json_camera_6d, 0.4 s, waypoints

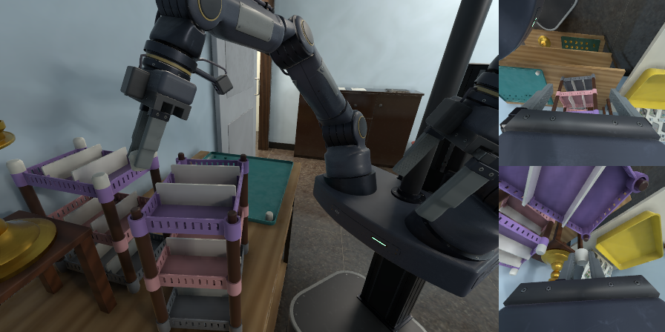R -159 -15 341, -36 92 13, 63 34 -70, 25. L 236 28 335, -40 77 50, -29 42 -86, 110. Base. Camera 1273, 0 -90 -43
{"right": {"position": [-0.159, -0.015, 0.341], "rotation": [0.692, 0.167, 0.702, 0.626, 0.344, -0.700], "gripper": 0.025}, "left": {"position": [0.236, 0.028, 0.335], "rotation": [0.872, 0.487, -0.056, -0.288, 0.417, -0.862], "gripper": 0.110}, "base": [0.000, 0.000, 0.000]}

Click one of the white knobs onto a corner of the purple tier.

{"right": {"position": [-0.168, 0.037, 0.337], "rotation": [0.684, 0.176, 0.708, 0.632, 0.342, -0.696], "gripper": 0.000}, "left": {"position": [0.236, 0.028, 0.335], "rotation": [0.872, 0.487, -0.057, -0.289, 0.417, -0.862], "gripper": 0.110}, "base": [0.000, 0.000, 0.000]}
